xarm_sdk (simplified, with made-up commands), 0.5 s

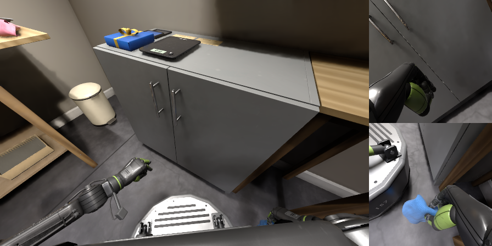R 83 -392 267, -37 19 -91, 90 33 -29, 0, tips 14 37 123, 16 56 124, 7 45 63, -10 43 56, -22 42 51. L 332 136 407, 37 -34 -86, -63 59 -50, 0, tips 21 -44 80, 18 -47 124, 6 -43 74, -10 -40 66, -22 -38 60. Base. Camera 97 -7 975, 67 -5 -74, -8 -100 0
right.set_servo_cartesian([82.7, -392.5, 266.8, -162.3, -17.1, 105.0])
right.set_gripper_position(0)
right.move_thumb(14.1, 37.4, 123.0)
right.move_index(16.2, 56.3, 124.1)
right.move_middle(6.5, 45.1, 62.5)
right.move_ring(-10.0, 43.0, 55.9)
right.move_little(-21.7, 41.7, 51.1)
left.set_servo_cartesian([332.0, 135.7, 407.5, -149.7, 0.0, -133.2])
left.set_gripper_position(0)
left.move_thumb(20.8, -44.0, 80.2)
left.move_index(17.7, -46.5, 124.1)
left.move_middle(6.0, -43.5, 74.1)
left.move_ring(-10.1, -40.3, 66.2)
left.move_little(-21.9, -38.4, 60.2)
base.move(0.0, 0.0, 0.0)

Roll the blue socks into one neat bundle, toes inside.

right.set_servo_cartesian([79.0, -391.7, 290.2, -168.5, -11.7, 94.3])
right.set_gripper_position(5)
right.move_thumb(16.3, 45.2, 120.9)
right.move_index(18.1, 48.8, 121.4)
right.move_middle(6.5, 45.2, 62.6)
right.move_ring(-10.2, 43.3, 55.7)
right.move_little(-21.2, 41.4, 51.5)
left.move_thumb(21.3, -44.6, 80.8)
left.move_index(17.6, -47.9, 124.6)
left.move_middle(5.9, -43.7, 73.9)
left.move_ring(-10.1, -40.4, 66.5)
left.move_little(-21.8, -38.4, 60.1)
base.move(0.1, -0.1, 0.0)
